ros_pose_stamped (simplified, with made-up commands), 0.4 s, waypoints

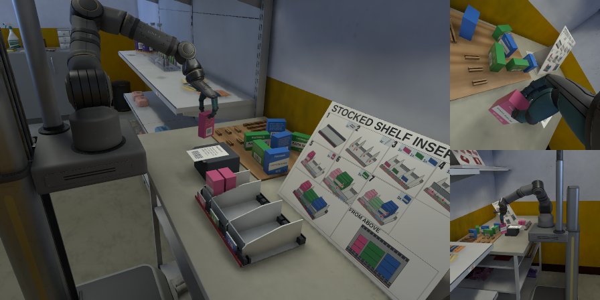R 423 56 148, -7 2 -100, 46 -89 -5, 26, tips 13 20 105, 18 58 105, 4 58 106. Base. Camera 45 -867 495, 39 81 -44, 90 -43 3
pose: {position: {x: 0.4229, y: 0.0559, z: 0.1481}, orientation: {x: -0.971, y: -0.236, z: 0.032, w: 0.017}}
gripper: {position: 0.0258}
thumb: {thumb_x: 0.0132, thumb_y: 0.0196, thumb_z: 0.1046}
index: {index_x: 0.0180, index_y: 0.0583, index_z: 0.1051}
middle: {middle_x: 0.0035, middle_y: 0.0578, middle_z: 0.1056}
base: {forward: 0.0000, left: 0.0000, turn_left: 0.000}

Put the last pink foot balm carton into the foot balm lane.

pose: {position: {x: 0.4220, y: -0.0894, z: 0.2103}, orientation: {x: -0.874, y: -0.464, z: 0.116, w: 0.088}}
gripper: {position: 0.0113}
thumb: {thumb_x: 0.0137, thumb_y: 0.0275, thumb_z: 0.1026}
index: {index_x: 0.0179, index_y: 0.0542, index_z: 0.1043}
middle: {middle_x: 0.0036, middle_y: 0.0535, middle_z: 0.1044}
